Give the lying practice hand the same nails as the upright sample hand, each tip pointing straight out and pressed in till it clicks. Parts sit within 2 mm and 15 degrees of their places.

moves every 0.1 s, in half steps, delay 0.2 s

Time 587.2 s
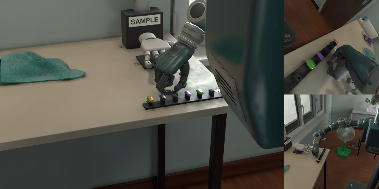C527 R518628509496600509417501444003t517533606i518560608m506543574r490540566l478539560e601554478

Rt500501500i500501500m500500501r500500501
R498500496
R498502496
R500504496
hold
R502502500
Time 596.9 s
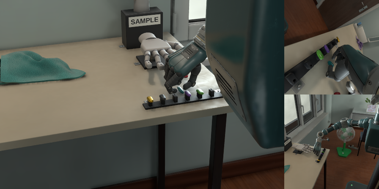C527 R523629513480595522419496442013t518527606i517566608m506544574r490540566l479539559e613557475

hold
hold
hold
hold
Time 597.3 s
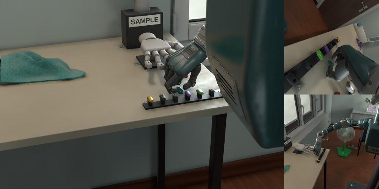C527 R523629513480595522419496442013t518527606i517566608m506544574r490540566l479539559e613557475

hold
hold
hold
hold
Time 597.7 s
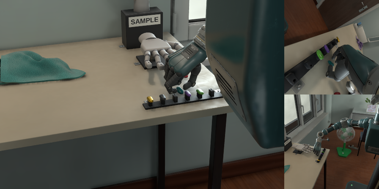C527 R523629513480595522419496442013t518527606i517566608m506544574r490540566l479539559e613557475

hold
hold
hold
hold
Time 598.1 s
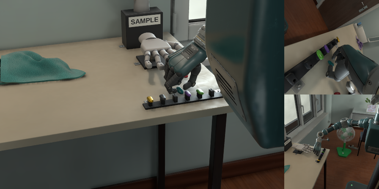C527 R523629513480595522419496442013t518527606i517566608m506544574r490540566l479539559e613557475

hold
R500502498500508494500
R500502498499516488500
R500500498497516488500
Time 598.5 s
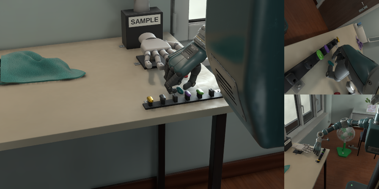C527 R523629513481596522418497443013t518527606i517566608m506544574r490540566l479539559e613557475

R500502498497512490500
R500502498498506494500
hold
hold
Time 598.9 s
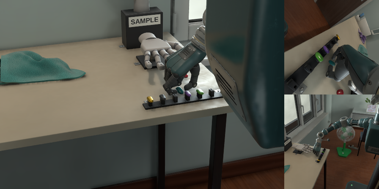C527 R523630513491597522413502451013t518527606i517566608m506544574r490540566l479539559e612554476

hold
Rt500505500i501495500
hold
Ri501495500
Rt500502500i500495500
Rt500502500i500495500
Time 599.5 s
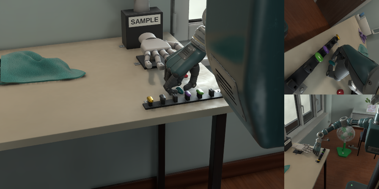C527 R523629513491597521413502451008t518531606i518562608m506544574r490540566l479539559e612554476

Rt500502500i500495499
Ri501497499
Rt500501499i501497498r500500499
Rt500503498i501496497m500500497r500500497l500500497
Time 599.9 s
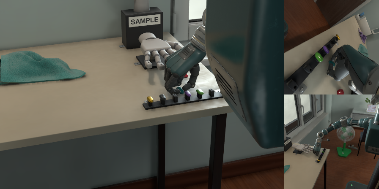C527 R523629513491597521413502451003t518533606i518558609m506543574r490540566l479539559e612554476

hold
R498500496t500504498i500495498m500500497r500500497
Ri501494498m500500497r500500497l500500498
Rm500500497l500500498
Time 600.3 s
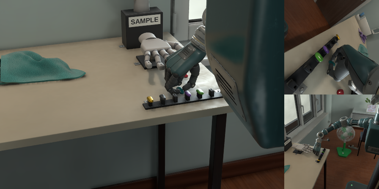C527 R523630513491597521413502451003t518533606i519558608m506544571r490540564l479540557e612554476

Rm500500497r500500497l500501498
hold
Rt500503499m500500497r500501498l500501498
hold
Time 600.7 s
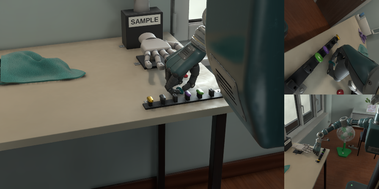C527 R523629512491597521413502451002t518534606i519558609m506544568r491540561l479540555e612554476

hold
R500496498m500501499r499501499l500500499
R500492498
R500484498e502486502
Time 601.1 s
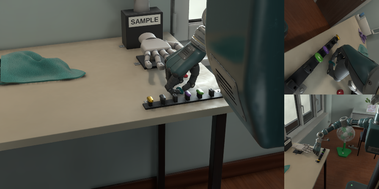C527 R523629512491597521413502451002t518534606i519558609m506544565r491541559l478541553e612554476

R500480496
R500478498
R500482498
R500488498
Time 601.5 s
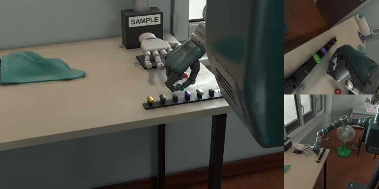C527 R524626512491597521413502451003t518534606i519558609m506545564r490542558l478541552e612551477

hold
hold
hold
R496480500494504500500
R492458504488508503500
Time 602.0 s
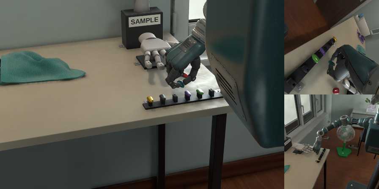C527 R524624512491597521413502451003t518534606i519558609m506545564r490542558l478541552e613550477

R491446512482510505500
R491446520476512505500
R488456531474512503500e464494508
R484468537476512501500
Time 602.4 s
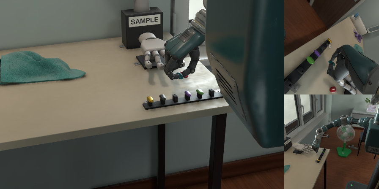C527 R523617513490599514411497455003t518534606i519558609m506545564r490542558l478541552e613548477

R484486535480514501500
R487502527484512501500
R493510516492508500500
R494510506
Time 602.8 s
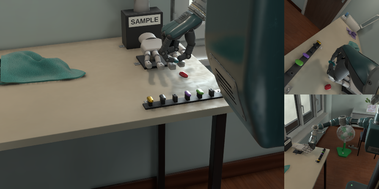C527 R520610520488599497407487466003t518534606i519558609m506545564r490542558l478541552e604548479

R498506502
hold
hold
hold
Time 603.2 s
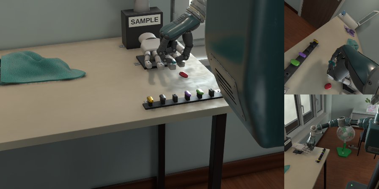C527 R519612523487599493406486470003t518534606i519558609m506545564r490542558l478541552e600550479

R498500496500500498500
R496502498500498496500
R496504498
R498504498500500498500
hold
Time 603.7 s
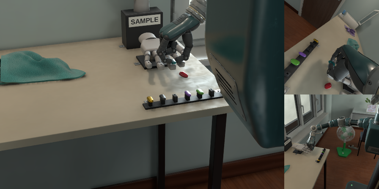C527 R519613523488599493406487469003t518534606i519558609m506545564r490542558l478541552e599550479

Rt500502499i501494496r500501499
hold
R500500496
hold
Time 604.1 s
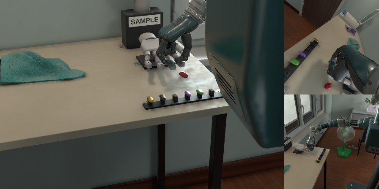C527 R519613523489599493406488469003t518534606i519558609m506545564r490542558l478541552e598551479

hold
R500500498
hold
R500502498
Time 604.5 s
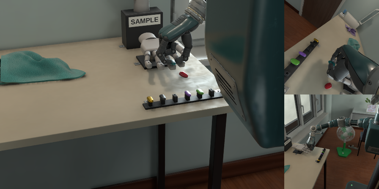C527 R519613523489599493406488469003t518533607i519558609m506545564r490542557l478541552e599551479

hold
R500502496
R500502496
hold
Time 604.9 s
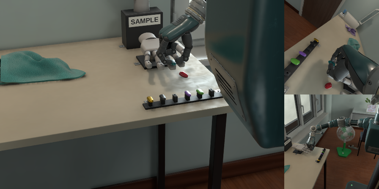C527 R519613523489599493406488469003t518533607i519558609m506545564r490542557l478541552e599551479

R500502498
hold
hold
hold
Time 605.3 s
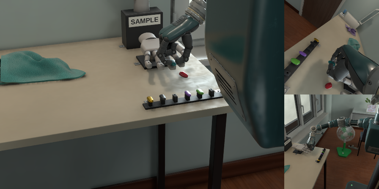C527 R519614523489599493406488469003t518533607i519558609m506545564r490542557l478541552e599551479

R498500498
hold
R498500496
hold
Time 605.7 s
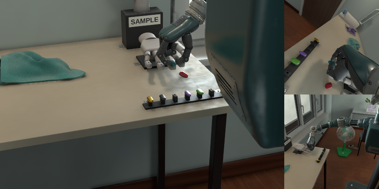C527 R519614523489599493406488469003t518533607i519557608m506545564r490542557l478541552e599551479

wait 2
R498500496
hold
R498500496
hold
R498500496
hold
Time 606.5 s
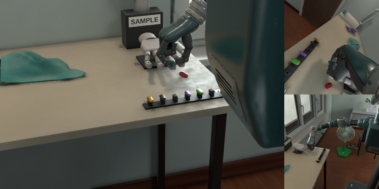C527 R519614523489599493406488469003t518533607i519557608m506545564r490542557l478541552e599551479

hold
R500498498
R500494498t499501499i500496498m500500501r500500501l501500501
R498492498m500500502r500499502
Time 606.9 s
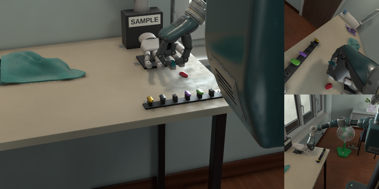C527 R519614523489599493406488469003t519533607i519557608m506545564r490542557l478541552e599551479

R498492498m500499503l501500502
Rr500499502
R500496498
hold
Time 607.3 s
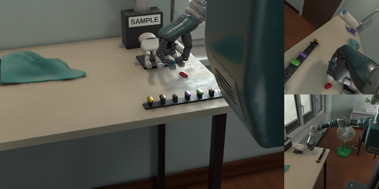C527 R519613523489599493406488469003t518533607i518557608m506544566r490542559l479541553e599550479

hold
R503490490498498500500
R513484481496496502500
R533486470494494502500
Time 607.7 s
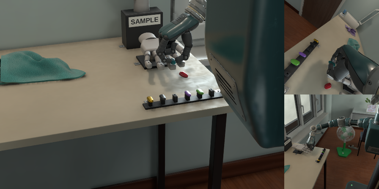C527 R519612523489599493406488469002t518533607i518557608m506543567r490541560l479541554e599550479

R552494461492494502500e560496491
R572510454490492504500e568504489
R584524454488490505500
R584534456488490503500
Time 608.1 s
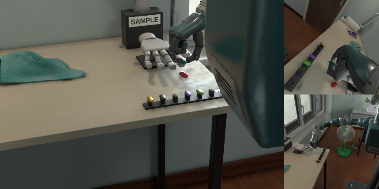C527 R527610516488598488407484466002t518533607i518557608m506543567r490541560l479541554e608549478

R576536460488490503500t499502499
R562532469488492503500i501495497r500500499
R547528478488494503500m500501499
R529524484r500501499l500500499e510510493
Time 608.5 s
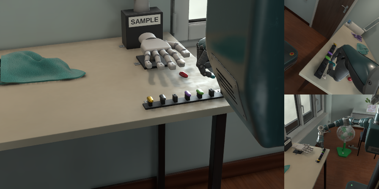C527 R545618507486597479411478460002t518533607i518557608m506543567r490541560l479541554e623553473

R517520489498498500500
R508510496
hold
hold
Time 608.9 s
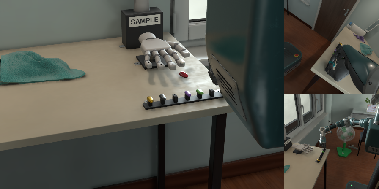C527 R551622504485596474412476459003t518533607i518557608m506544566r490542559l478541554e626556471

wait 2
R500500500
hold
R500500500
hold
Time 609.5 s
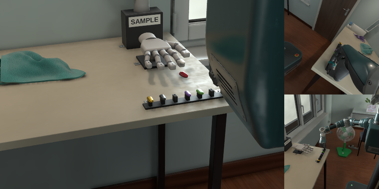C527 R552623505486596474412476459003t518533607i518557608m506544566r490542559l478541553e626557471

hold
hold
R498502498
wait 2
R500500496
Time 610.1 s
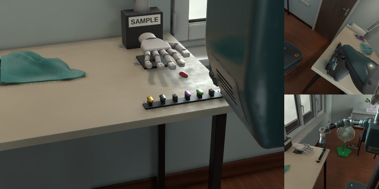C527 R552623505486596474412476459003t518533607i518557608m506544566r490542559l478541553e626557471

R500502496
hold
Ri501496498
R498500498m500500501r500500501l500500501
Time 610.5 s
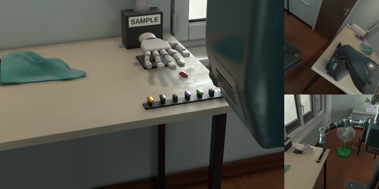C527 R552624505486596474412476459003t518533607i518557608m506544566r490542559l478541553e626557471

hold
hold
R498500498
R498502498
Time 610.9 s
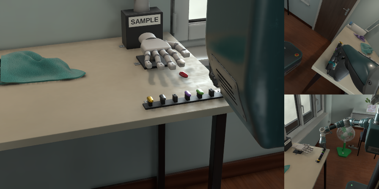C527 R552624505486596474412476459003t518533607i519557608m506544567r490542560l478541554e626557471

Rt500502499m500500501r500499500l501499500
R500502498i500499500
Rt500504501i500497501m500499507r500499506l501498505
Rt501501500i500500501l500499505
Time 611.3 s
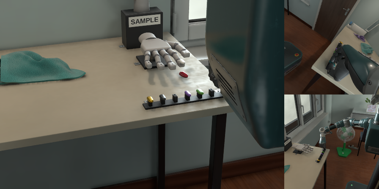C527 R551624505486596474412476459000t517535606i519554607m506544567r490542560l478541554e625558471

Rt501504498i500498499m500500502r500500502l500500502
Rm500500497r500500497l500500498
Rt500505498i500497499m500500498r500500498l501500498
Rt500501499i500502501
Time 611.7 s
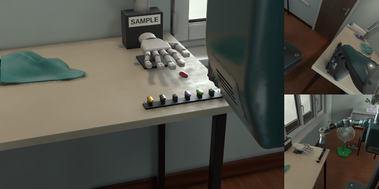C527 R552624505486596474412476459000t518535607i519553607m506543573r490541565l479539559e625558471

R498498496t499494502i498510502m500500502r500500502l500500502
Rt499490500i498515502m500500502
Rt500490501i498514502m500500502r500500502
Rt500493500m500500502r500500502l500500501
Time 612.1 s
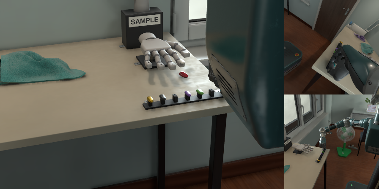C527 R552625505486596474412476459000t518536606i519554606m506543571r490541563l479539557e625558471

Rt500497500i500503500
Rt500499500
hold
hold
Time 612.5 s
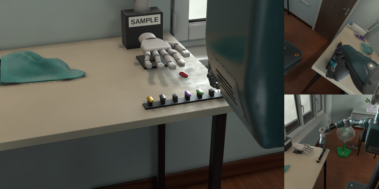C527 R552625505486596474412476459015t517526607i518568608m506543574r490540566l479539559e625558471

R496500496508502504500
R494504496516504509500
R496508496523506511500
R500510498523506511500
R506506500518504509500
